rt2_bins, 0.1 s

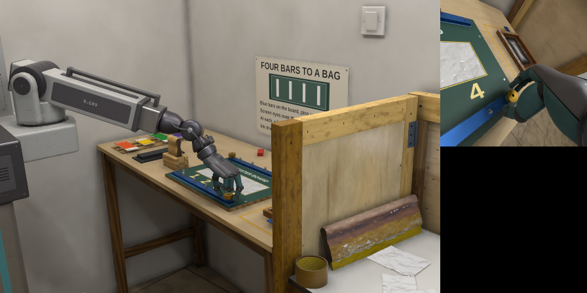R 465 -435 41, -1 1 -100, 47 -88 -1, 40, tips 15 20 122, 24 75 123, 6 75 123, -8 31 78, -18 32 70. Base. Camera -360 -1633 645, 53 79 -29, 82 -57 -4

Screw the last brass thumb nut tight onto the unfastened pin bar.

0 128 127 128 128 128 159 144 128 128 128 128 128 128 128 128 128 128 128 128 128 128 128 128 128 128
